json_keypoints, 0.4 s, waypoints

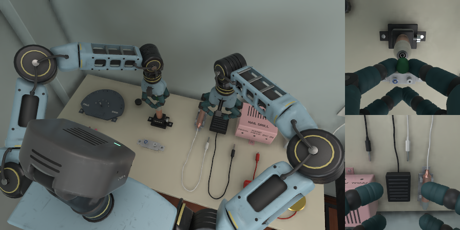R 478 -190 211, 0 0 -100, 0 100 0, 33, tips 19 -25 109, 19 24 109, -19 24 109, -19 -24 109. L 489 50 173, 0 0 -100, 0 -100 0, 6, tips 18 11 129, 19 -11 130, -19 -5 130, -19 5 130. Base. Camera -12 -194 901, 53 19 -83, 31 -95 -2
{"right": {"points": [478.1, -190.5, 330.8, 478.0, -216.7, 210.8, 478.0, -164.1, 210.8], "thumb": [18.6, -24.5, 109.2], "index": [18.6, 24.3, 109.2], "middle": [-18.6, 24.3, 109.2], "ring": [-18.6, -24.3, 109.2]}, "left": {"points": [488.5, 49.2, 293.4, 488.9, 36.6, 173.4, 488.9, 62.9, 173.5], "thumb": [18.4, 11.3, 129.4], "index": [18.6, -11.1, 130.3], "middle": [-18.6, -4.8, 130.1], "ring": [-18.6, 4.9, 130.1]}, "base": [0.0, 0.0, 0.000]}

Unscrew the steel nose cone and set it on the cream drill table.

{"right": {"points": [478.3, -190.4, 330.6, 478.3, -216.7, 210.6, 478.3, -163.9, 210.6], "thumb": [18.6, -25.0, 108.9], "index": [18.6, 24.6, 109.3], "middle": [-18.6, 24.6, 109.3], "ring": [-18.6, -24.6, 109.3]}, "left": {"points": [489.0, 48.8, 308.2, 489.4, 39.3, 188.2, 489.4, 59.3, 188.3], "thumb": [18.4, -4.4, 121.7], "index": [18.6, 14.9, 115.3], "middle": [-18.6, 19.1, 114.1], "ring": [-18.6, -19.0, 114.1]}, "base": [-0.1, -0.2, 0.000]}
